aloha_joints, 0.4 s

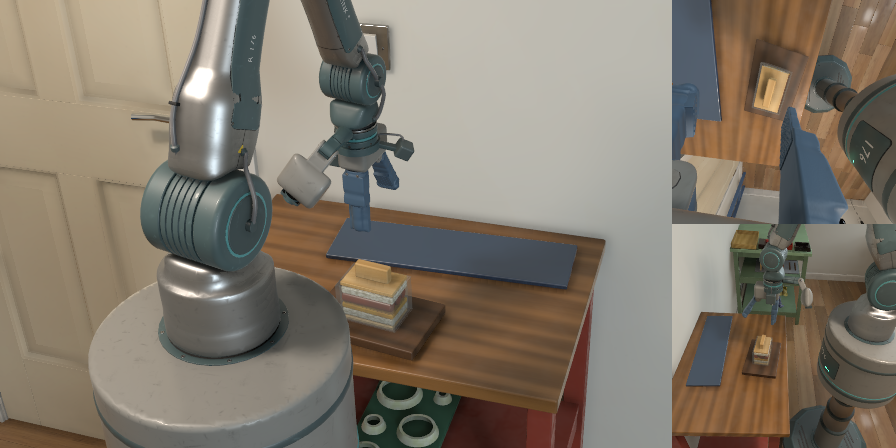R joints 25 20 139 0 22 -95, 349 -150 223, 0 0 -100, -94 34 0, 90. Torso joints 362. Camera -1108 -351 1165, 83 14 -54, 12 -99 -7
[0.440, 0.346, 2.418, -0.002, 0.376, -1.658, 0.99, 0.362]

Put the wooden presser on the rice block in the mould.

done
